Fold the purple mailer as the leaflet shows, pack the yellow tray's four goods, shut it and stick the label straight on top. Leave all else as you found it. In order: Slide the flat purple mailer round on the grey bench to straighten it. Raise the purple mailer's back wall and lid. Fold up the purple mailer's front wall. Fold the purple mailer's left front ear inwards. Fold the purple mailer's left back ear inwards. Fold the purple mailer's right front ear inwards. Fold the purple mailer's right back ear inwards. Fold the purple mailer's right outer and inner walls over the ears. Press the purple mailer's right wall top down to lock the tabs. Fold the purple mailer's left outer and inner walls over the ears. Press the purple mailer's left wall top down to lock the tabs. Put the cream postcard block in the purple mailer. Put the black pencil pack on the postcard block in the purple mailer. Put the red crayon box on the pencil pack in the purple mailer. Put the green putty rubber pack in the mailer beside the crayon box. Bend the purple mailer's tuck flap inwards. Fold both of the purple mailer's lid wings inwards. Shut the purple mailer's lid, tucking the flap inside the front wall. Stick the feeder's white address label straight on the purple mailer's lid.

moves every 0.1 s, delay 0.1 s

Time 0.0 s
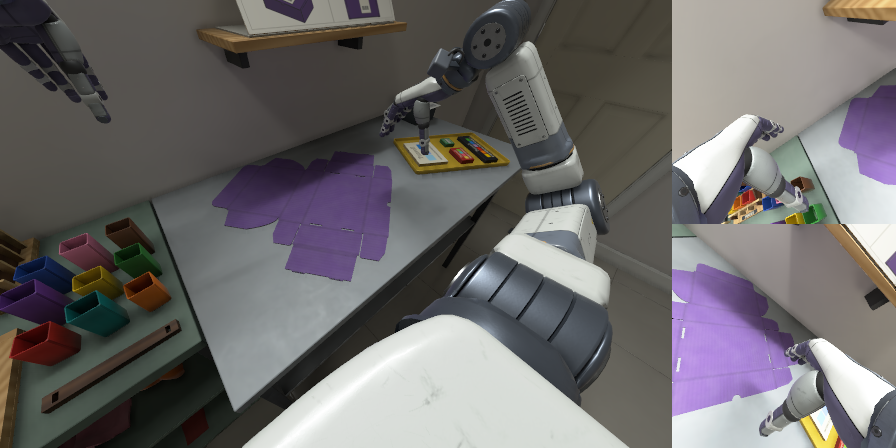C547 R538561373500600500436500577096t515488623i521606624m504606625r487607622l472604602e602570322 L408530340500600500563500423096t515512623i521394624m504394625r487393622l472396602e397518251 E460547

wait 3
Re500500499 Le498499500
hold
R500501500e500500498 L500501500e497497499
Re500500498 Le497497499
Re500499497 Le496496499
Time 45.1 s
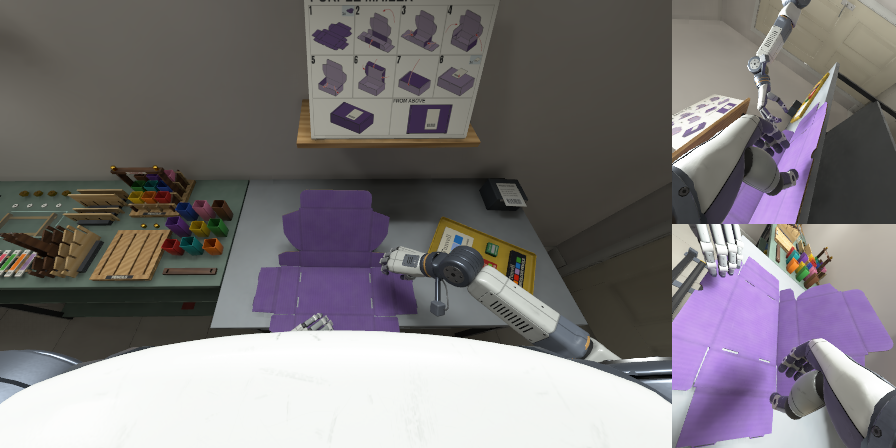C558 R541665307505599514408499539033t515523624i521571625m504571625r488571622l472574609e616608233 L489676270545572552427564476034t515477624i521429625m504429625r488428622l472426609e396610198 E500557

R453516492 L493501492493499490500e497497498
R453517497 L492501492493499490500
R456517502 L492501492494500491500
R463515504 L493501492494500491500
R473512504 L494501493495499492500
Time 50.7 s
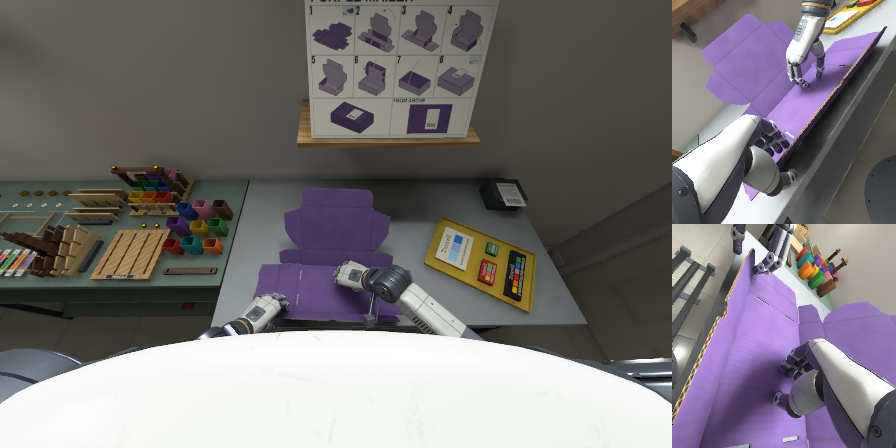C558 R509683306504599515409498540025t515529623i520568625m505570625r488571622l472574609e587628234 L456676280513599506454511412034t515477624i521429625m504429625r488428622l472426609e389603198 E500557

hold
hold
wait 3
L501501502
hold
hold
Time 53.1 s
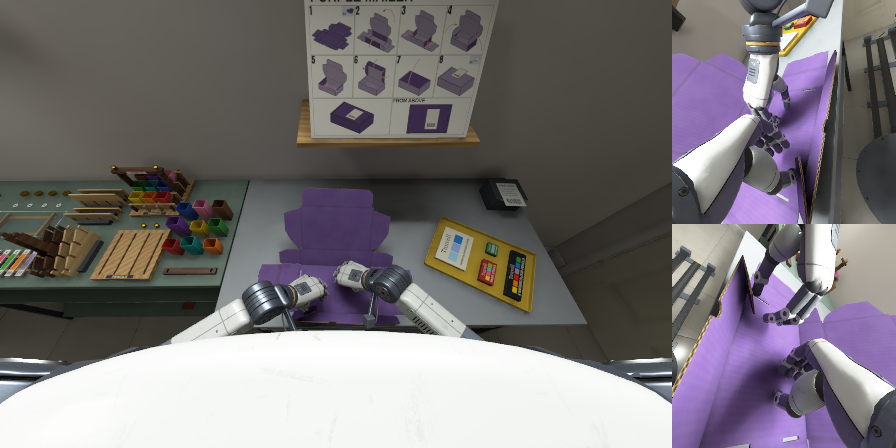C558 R509683306504599515408498540025t515529623i520568625m505570625r488571622l472574609e587628234 L482674290501600496422498438032t515476624i521429625m504429625r488428622l472426609e394619232 E500557

L479479512502494496500
L469473512502493495500t501501501
L461474512501492495500t501502500
L460485523496492496500t500502500
L461498537491492496500
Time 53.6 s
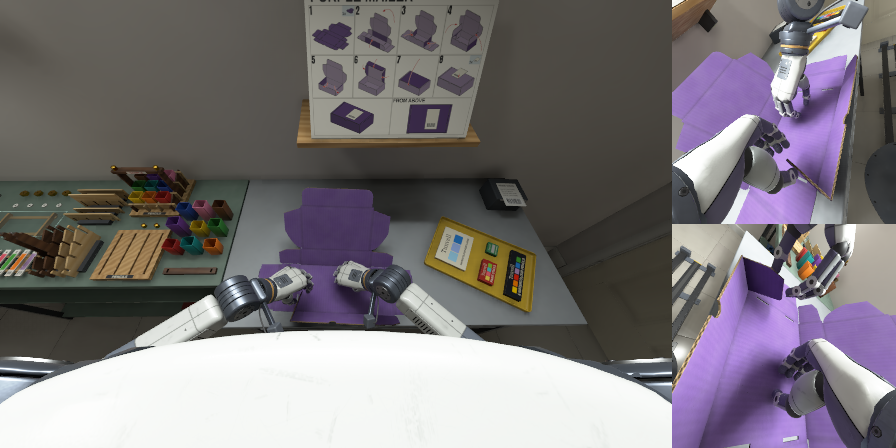C558 R509683306504599515408498540025t515529623i520568625m505570625r488571622l472574609e587628234 L470664294508600499428505431033t516476625i521429625m504429625r488428622l472426609e382610230 E500557

L461506547488491496500
L461509547487491496500
L463509547487492496500
L467509548489493496500
L479512551492495497500
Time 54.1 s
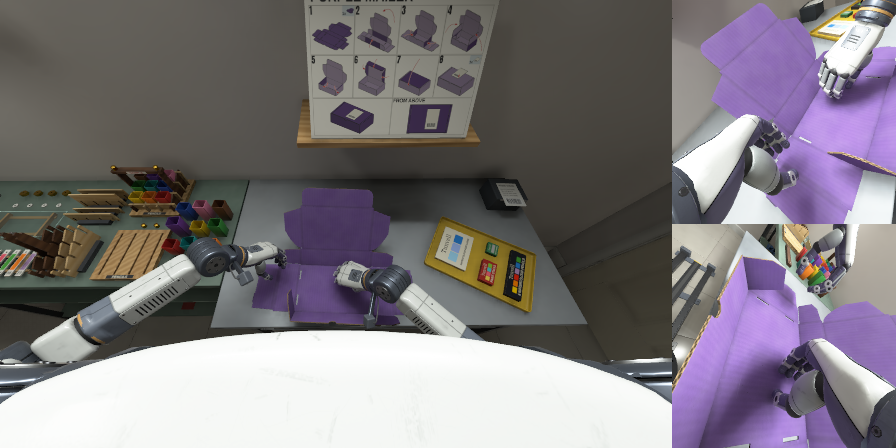C558 R509683306504599515408498540025t515529623i520568625m505570625r488571622l472574609e587628234 L450666315516597481439495421034t515477624i521429625m504429625r488428622l472426609e375601244 E500557

L493516550495497499500
L507523533498498500500
L514527512
L514519488502498501500
L511504472504497502500
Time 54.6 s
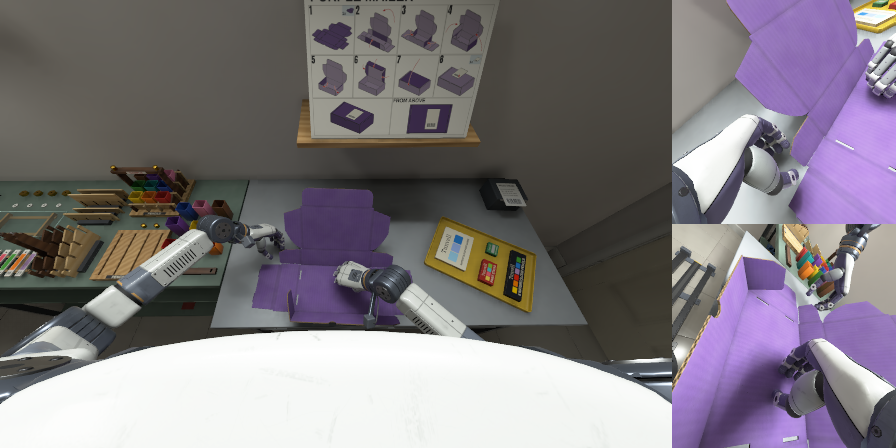C558 R509683306504599515408498540025t515529623i520568625m505570625r488571622l472574609e587628233 L448675333520594474443490418034t515477624i521429625m504429625r488428622l472426609e384608257 E500557

L511491466506495502500
L517486466508493502500
L526487471508492502500
L533490479508490502500i501501500
L536496489508487503500
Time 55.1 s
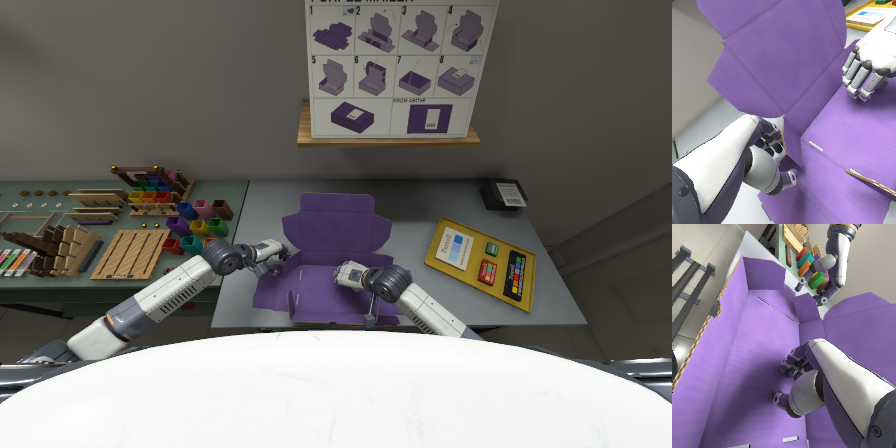C558 R509683306504599515408498540026t515528623i520568625m505570625r488571622l472574609e588628234 L454673319519597485451496413034t515477624i520429625m504429625r488428622l472426609e382609242 E500557

L535500496508485504500
L533504503508483505500
L530508507508483505500
L523509509506486504500
L516508509504489504500
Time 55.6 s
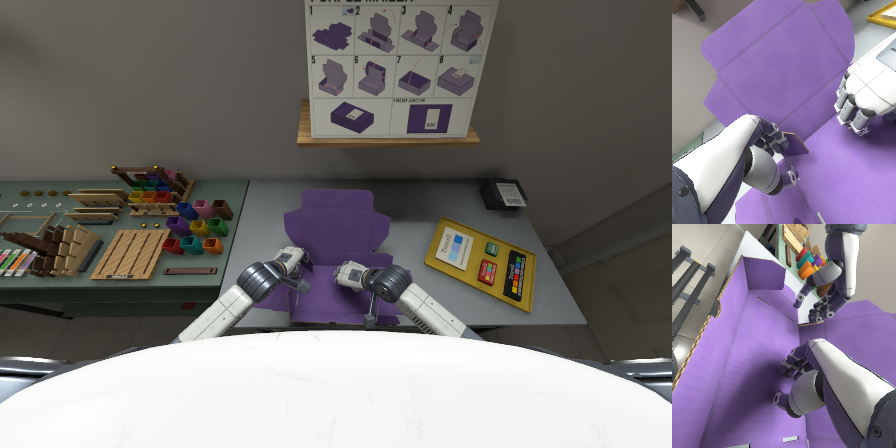C558 R509683306504599515408498540025t515529623i520568625m505570625r488571622l472574609e587628234 L473672317513599506477509403033t515477624i521430625m504429625r488428622l472426609e406626228 E500557

L507505507
L499500504500500500500i500499501
L488491501497508498500
L479482500494514496500
L473478502493518496500i500499500
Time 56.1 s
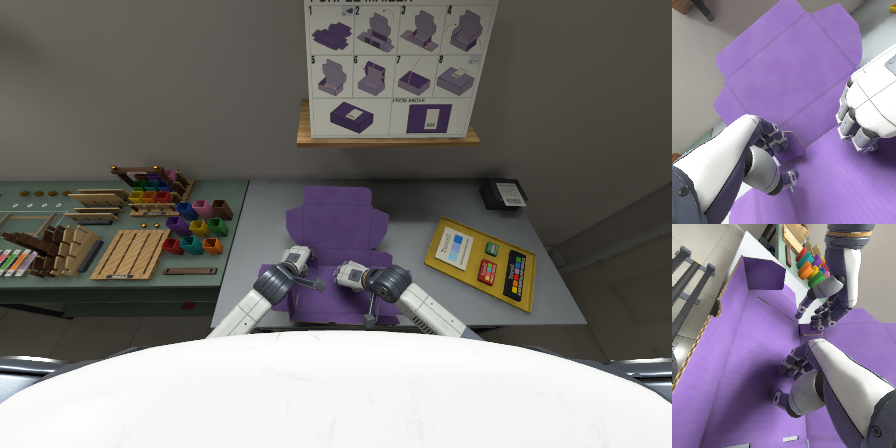C558 R509683306504599515408497540025t515529623i520569625m505570625r488571622l472574609e587628234 L474672319511599509483510402033t515477624i521430626m504429625r488428622l472426609e411628227 E500557

L474477505493518497500
L486483499495518500500
L501490490498519503500
L513497482500519506500
L519502479502518508500
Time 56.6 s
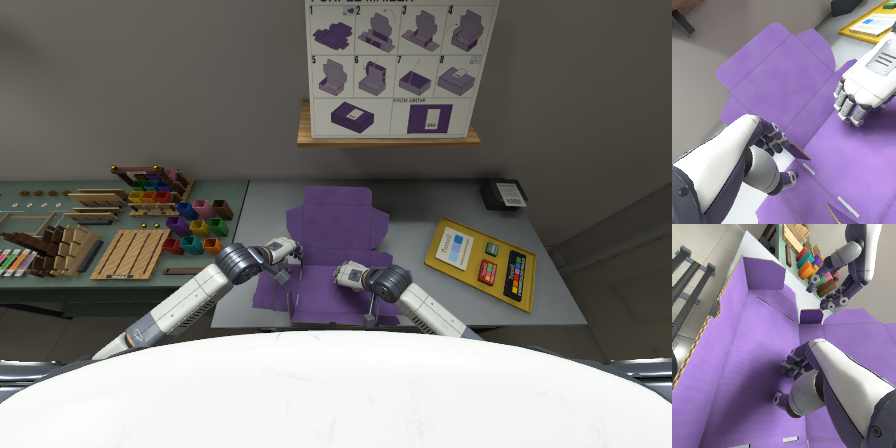C558 R509683306504599515408498540026t515528623i520568625m505570625r488571622l472574609e588628234 L466663316513599496453502412034t515477624i521429626m504429625r488428622l472426609e389616239 E500557

L525507478503517509500
L529512479502515508500
L531522486501510505500
L531532493501505502500
L523537498
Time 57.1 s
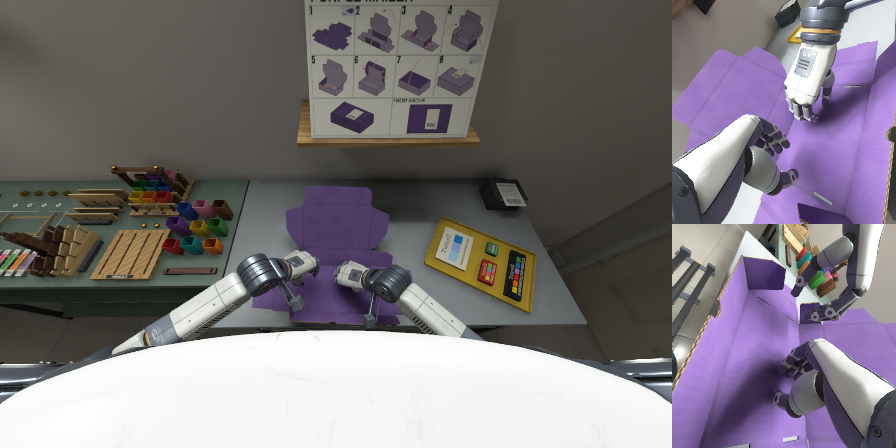C558 R509683306504599515408498540025t515529623i520568625m505570625r488571622l472574609e587628234 L479668306499600498431498428034t515477624i521429626m504429625r488428622l472426609e395620242 E500557

L513538500
L504533501
R503512498 L500524501500500500500
R504501499498501499500 L499515500
R505487499
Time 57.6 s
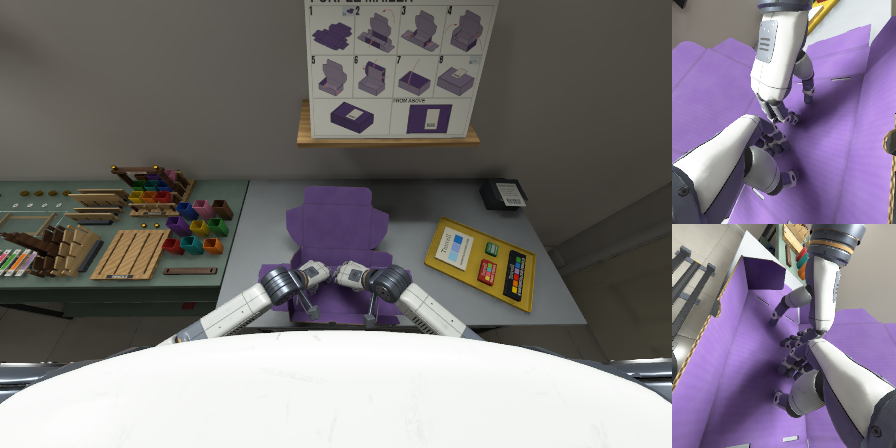C557 R509683306504599515408498540025t515529623i520568625m505570625r488571622l472574609e587628234 L486683306500600499429499429032t515478624i521432625m504430625r488429622l472426609e403625241 E500557

R511471495499502499500t500497500 L497514499t500499500
R518462488500502500500t500498500i500501500m499501500 Li500495501
R525467479500505501500t500499500 Lt500497500i500494501m500498501
R528474475500509503500m500501500 Li500493501m500497501
R526485475499513505500 Li500493501
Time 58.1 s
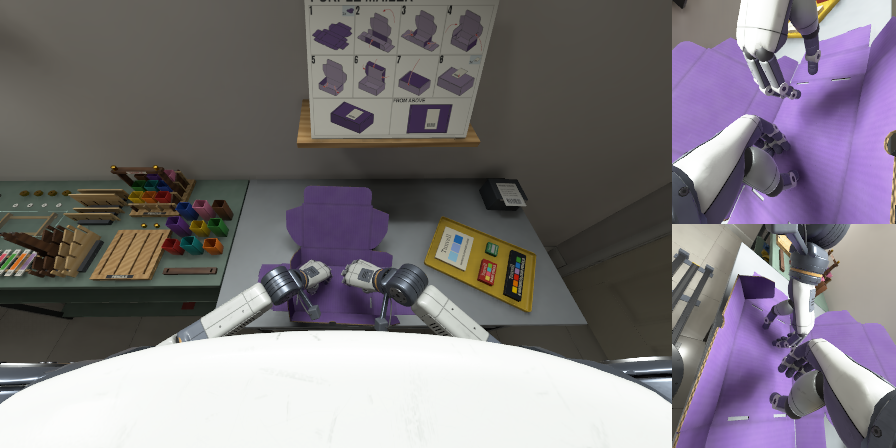C557 R516669300505599514410498545033t515523624i521571625m504571625r488571622l472574609e595624228 L486683306500600499429499429033t515479624i521433625m504430625r488429622l472426609e403625241 E500557

R522496477498516506500 Li500492501
R519503479498517506500 Lt500497500
R518505479499518506500 Li500492502
R517506480499518506500 Lt500496500i500497501m500499501
R517506480499518506500 Lt500492499i500501500m500501500
